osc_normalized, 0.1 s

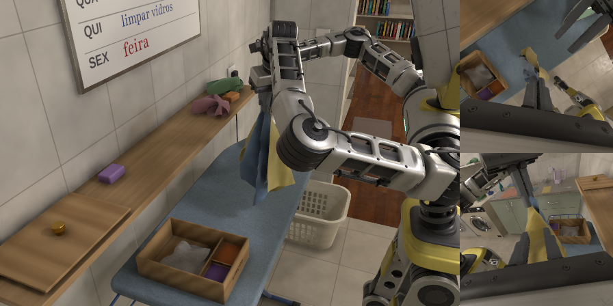R 477 -51 1239, -18 94 -29, 98 19 3, 26. L 451 45 1261, 19 -25 -95, -77 -64 2, 2. Base. Camera 236 941 1653, 30 -81 -50, -94 -33 -2

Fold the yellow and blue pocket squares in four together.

[0.022, 0.024, 0.005, -0.029, 0.007, 0.089, 0.52, 0.000, 0.000, 0.000, 0.000, 0.000, 0.000, 0.93, 0.000, 0.000, 0.000]
